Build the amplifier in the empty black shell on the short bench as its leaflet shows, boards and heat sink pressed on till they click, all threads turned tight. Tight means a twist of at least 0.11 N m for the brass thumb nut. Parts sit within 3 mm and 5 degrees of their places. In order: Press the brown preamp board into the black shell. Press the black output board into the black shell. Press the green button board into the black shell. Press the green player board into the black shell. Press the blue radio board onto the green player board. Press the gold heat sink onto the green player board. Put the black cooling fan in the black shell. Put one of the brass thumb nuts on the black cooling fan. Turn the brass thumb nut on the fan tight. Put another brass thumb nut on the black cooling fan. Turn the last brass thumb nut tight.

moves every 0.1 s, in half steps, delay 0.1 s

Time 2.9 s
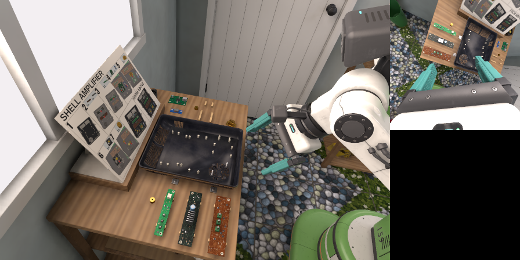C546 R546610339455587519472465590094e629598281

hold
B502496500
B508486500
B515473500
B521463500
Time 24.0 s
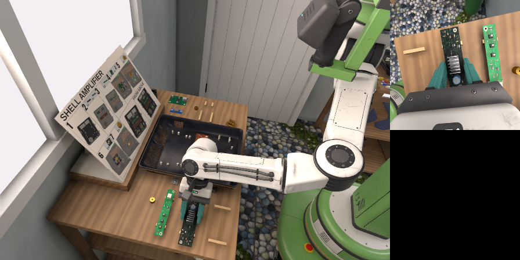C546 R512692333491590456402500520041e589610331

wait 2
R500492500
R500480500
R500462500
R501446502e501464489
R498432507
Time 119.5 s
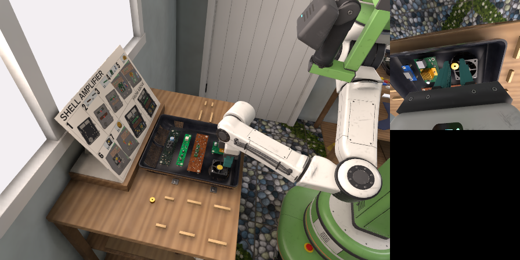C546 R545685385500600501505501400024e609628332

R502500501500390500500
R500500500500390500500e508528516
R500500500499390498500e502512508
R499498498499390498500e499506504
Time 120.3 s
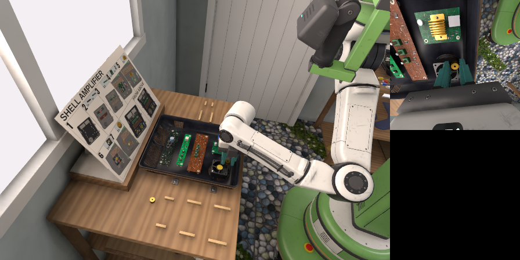C546 R545685385500600500600500509024e611635336

R500500500500396500500e514546529
R500500500500434500500
R500498500500476500500
R500498500
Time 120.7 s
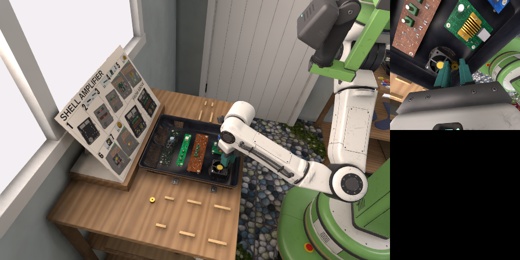C546 R545685385500600501577500563024e613642340

R501500502500500500484
hold
hold
hold
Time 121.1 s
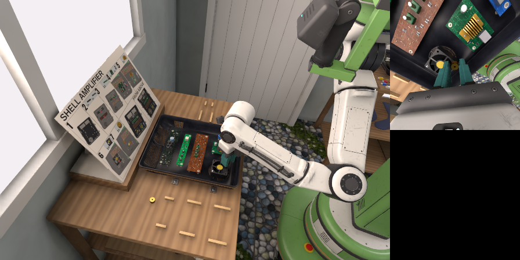C546 R545685385500600501577500564024e613642340

hold
hold
hold
hold
R500498500500546500500
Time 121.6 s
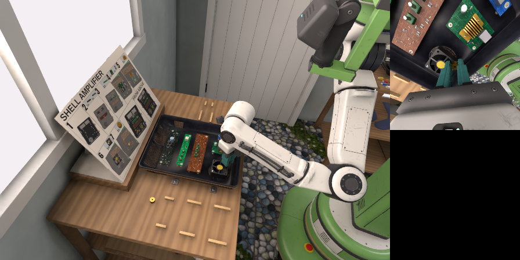C546 R545685385500600500577500564017e613642340

R500498500500590500500e486452469
R500498500500608500500
R500498500500610500500e481442468
R500498500500610500500
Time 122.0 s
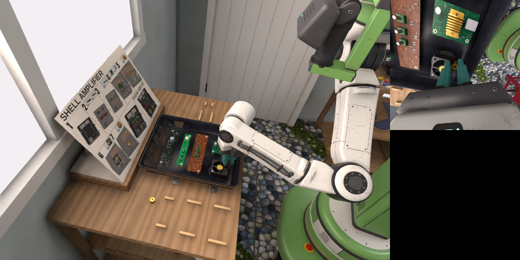C546 R545685385500600501600500507017e610631334

R500498500500610500500
R500498500501610502500e479444476
R500498500501610502500
R500498500501610502500
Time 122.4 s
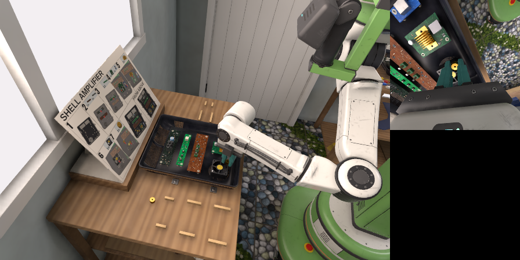C546 R545685385500600501574500432017e606620329

R498498501501610502500
R498498501499610502500e479452489
R498498501499610502500
R498498501501610502500
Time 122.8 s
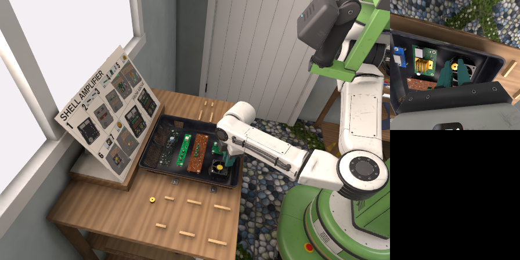C546 R545685385500600501502501400017e602610326

R498498501500610500500
R499498502501610502500e478454495
R499498502501610502500
R499498502501610502500
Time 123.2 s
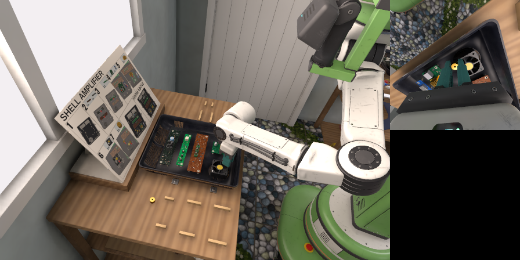C546 R545685385500600501429501429017e597601326

R499498502501610502500
R499498502501610502500
R501498502501610502500e480462503
R501498502501610502500
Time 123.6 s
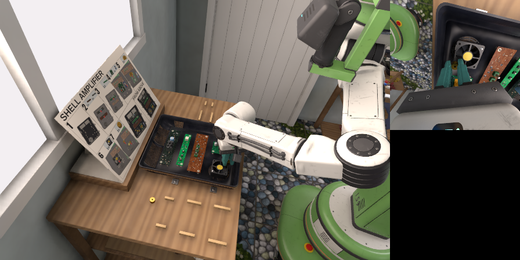C546 R545685385501600501400500503017e593594326

R501498502501610502500
R501498502501610502500e494488502
R501498502501610502500e502500499
R501498502501610502500
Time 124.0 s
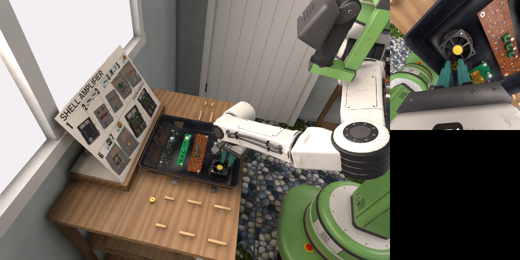C546 R545685385500600500433500574017e591590326

R501498502500610500500e504508499
R501498502500610500500
R501498502500602500510
R501498502500564500507
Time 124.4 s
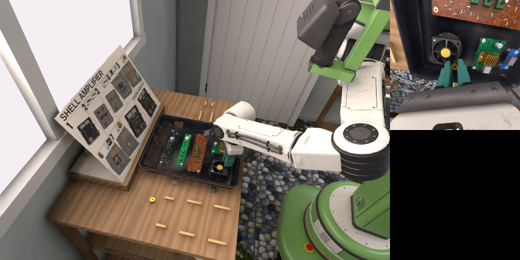C546 R545685385500600500506500600017e590589327

R501498502502524499500
hold
hold
hold
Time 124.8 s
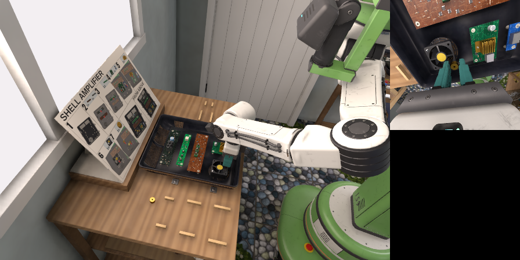C546 R545685385500600501526499597024e590588327

hold
hold
R499500498498456501500
R500500500500410500500
R502498501500392500500
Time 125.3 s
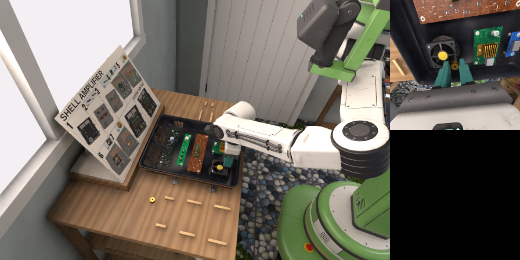C546 R545685385500600501494499600024e591591326

R502498499500390500500
R500500500500390500500
R500500500499390498500
R500500500499390498500
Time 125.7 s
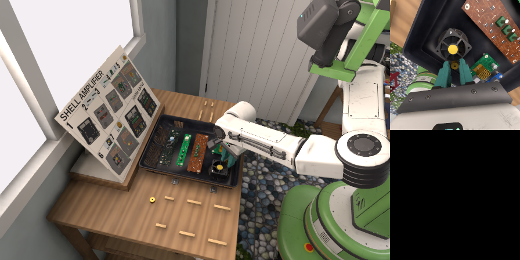C546 R545685385500600501424500565024e596599326

R500500500500390500500
R500500500500390500500e517534502
R500500500500390500500
R500500500499390498500
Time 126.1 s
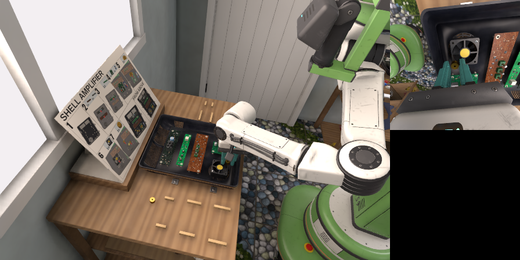C546 R545685385500600501401500490024e600606326

R501498502499390498500
R500500500500390500500
R500500500500390500500
R500500500500390500500e518542512
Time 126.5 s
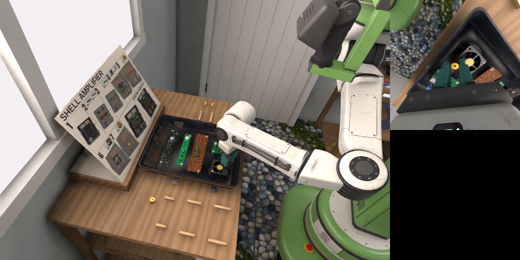C546 R545685385500600501439501421024e604616328

R501500502499392498500
R500500500500392500500
R500500500500390500500
R500498500500390500500
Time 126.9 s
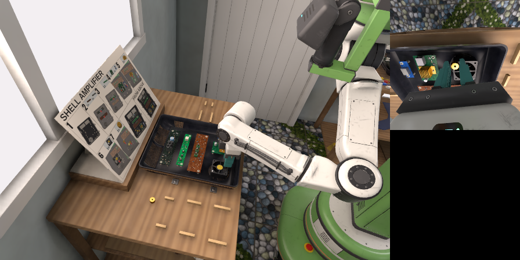C546 R545685385500600501515501401024e608627331

R500500500499390498500e515548525
R500500500499390498500e512540522
R501500502500390500500e506522513
R500500500500390500500e500502500
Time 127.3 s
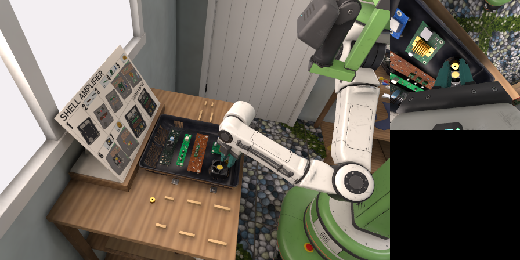C546 R545685385500600501582500442024e611635336

R500500500500390500500e501502502
R500500500500390500500e501506504
R500498500500390500500e500498500
R502498499502390499500e504512509
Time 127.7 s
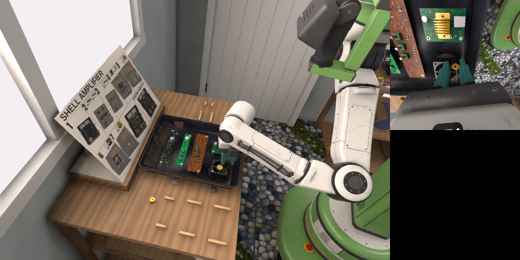C546 R545685385500600500598500519024e611635336

R502500501502398499500
R501500502500436500500
R500500500500476500500
R500500500
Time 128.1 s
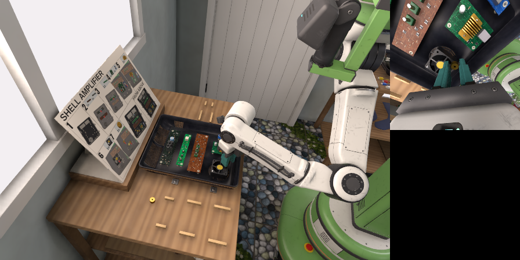C546 R545685385500600501577500563024e613640339

R500500500500500500484
hold
hold
hold
hold
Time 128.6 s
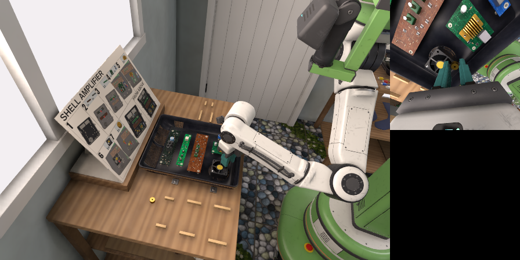C546 R545685385500600501577500564018e613640339

hold
hold
hold
R500498500500546500500e489470480
R500498500498590501500
